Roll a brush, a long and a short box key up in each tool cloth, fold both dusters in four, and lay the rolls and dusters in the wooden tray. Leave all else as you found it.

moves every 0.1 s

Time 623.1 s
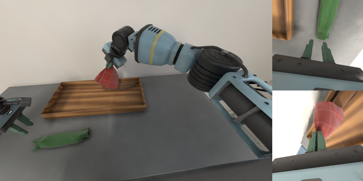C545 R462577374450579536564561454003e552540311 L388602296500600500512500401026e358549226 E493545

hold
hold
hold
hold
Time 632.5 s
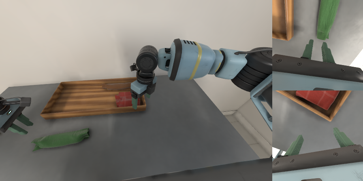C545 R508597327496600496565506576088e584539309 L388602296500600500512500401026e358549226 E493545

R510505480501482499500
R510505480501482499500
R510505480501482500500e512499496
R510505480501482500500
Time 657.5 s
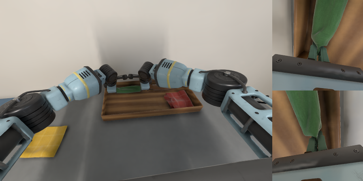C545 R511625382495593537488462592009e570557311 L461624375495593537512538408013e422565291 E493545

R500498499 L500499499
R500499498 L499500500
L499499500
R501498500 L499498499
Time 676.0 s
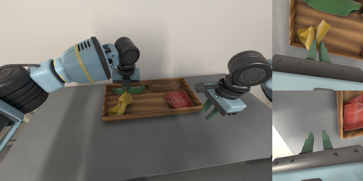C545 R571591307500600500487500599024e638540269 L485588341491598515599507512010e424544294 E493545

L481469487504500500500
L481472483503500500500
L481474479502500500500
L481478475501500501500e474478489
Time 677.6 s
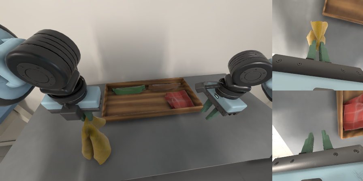C545 R571590307500600500487500599024e638540268 L461574292490599510599508512010e391529278 E493545

hold
L500500500
hold
hold
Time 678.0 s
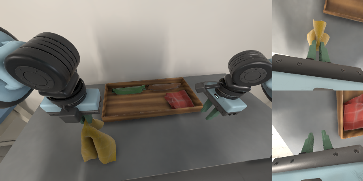C545 R571590307500600500487500599024e638540268 L461574291490599510599508512010e391530277 E493545

hold
hold
hold
hold
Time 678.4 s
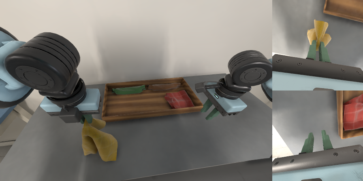C545 R571590307500600500487500599024e638540268 L461574291490599510599508512010e391530277 E493545

hold
hold
hold
hold
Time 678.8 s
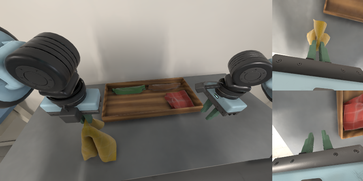C545 R571590307500600500487500599024e638540268 L461574291490599510599508512010e391530277 E493545

hold
hold
hold
hold
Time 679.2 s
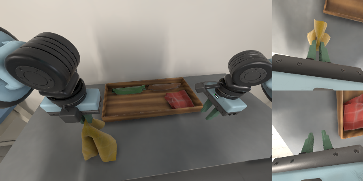C545 R571590307500600500487500599024e638540268 L461574291490599510599508512010e391530277 E493545

hold
hold
hold
hold
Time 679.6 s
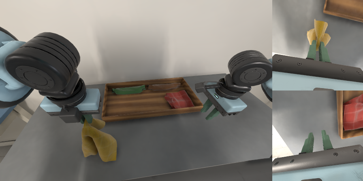C545 R571590307500600500487500599024e638540268 L461574291490599510599508512010e391530277 E493545

hold
hold
hold
hold
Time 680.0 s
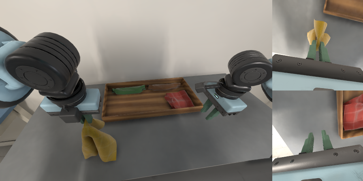C545 R571590307500600500487500599024e638540268 L461574291490599510599508512010e391530277 E493545

hold
hold
hold
hold
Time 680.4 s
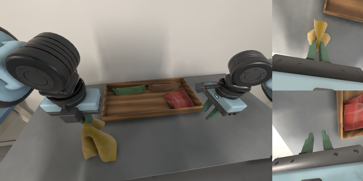C545 R571590307500600500487500599024e638540268 L461574291490599510599508512010e391530277 E493545

hold
hold
hold
hold
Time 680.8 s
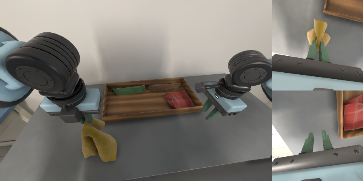C545 R571590307500600500487500599024e638540268 L461574291490599510599508512010e391530277 E493545

hold
L504504500
L508509500499499500500
L512514500498499501500
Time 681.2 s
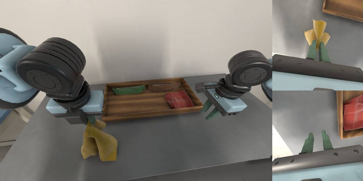C545 R571590307500600500487500599024e638540268 L463577291490599508599509513010e392530279 E493545

L515518500497500501500
L517520500497500501500
L517519500498500501500
L517519500498500501500e517505510
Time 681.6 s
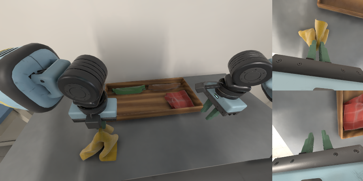C545 R571590307500600500487500599024e638540268 L471586291488599504599511513010e400535284 E493545

L517520499498499501500e518507510
L517520500498499501500
L517520500497500500500
L518518500497500500500
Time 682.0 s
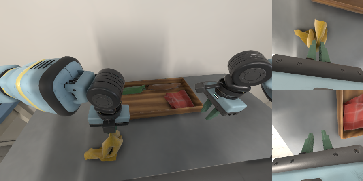C545 R571591307500600500487500599024e638540268 L478594292487599500598513513010e408539289 E493545

L517519500498500501500
L518518500499500501500
L518518501499500500500
L519518502
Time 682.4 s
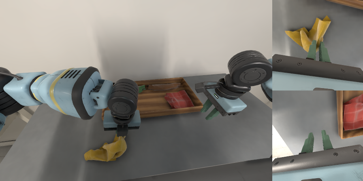C545 R571591307500600500487500599024e638540269 L486603292486599498598514513010e416544292 E493545

L519518502
L519517502
L519517502
L520516502
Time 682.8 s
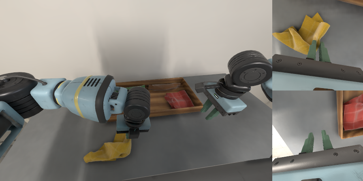C545 R571591307500600500487500599024e638540269 L495610293486599498598514513010e425549294 E493545

L520516502
L521515502e521506502
L522513502
L523512503
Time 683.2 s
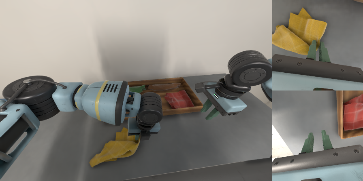C545 R571591307500600500487500599024e638540269 L504617294486599498598514513010e435552295 E493545

L522512502
L518510502
L512507502
L506504501
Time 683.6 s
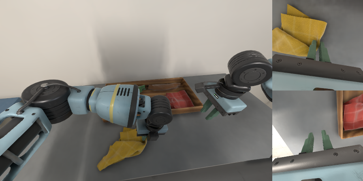C545 R571591307500600500487500599024e638540269 L511621295486599498598514513010e442555295 E493545

hold
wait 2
L500500500500500500520
hold
hold
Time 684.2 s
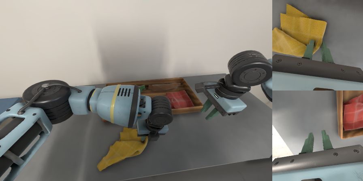C545 R571591307500600500487500599024e638540269 L511621295486599498598514513029e443556295 E493545

hold
hold
hold
hold
hold
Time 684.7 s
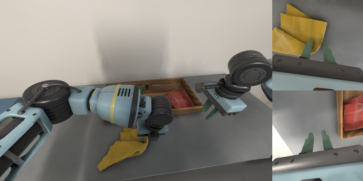C545 R571591307500600500487500599024e638540268 L511621295486599498598514513030e443556295 E493545

R499500501500504500505 L500496500
R498500501500508500500 L501491500500500499500
R497500501500512500500 L501487500500501499500
R497500501500516500500 L501484500500501499500
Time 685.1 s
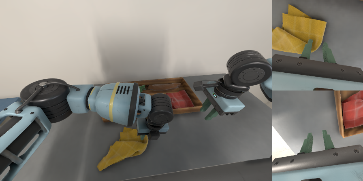C545 R570591307500600500498500600029e637540269 L511617295487599498598513512030e442554295 E493545

R496500501500517500500 L501483501500501498500
R495500501500517500500 L500484501500502498500
R492501501499517500500 L496486500500502499500
R489501500499517500500 L493488500500503499500
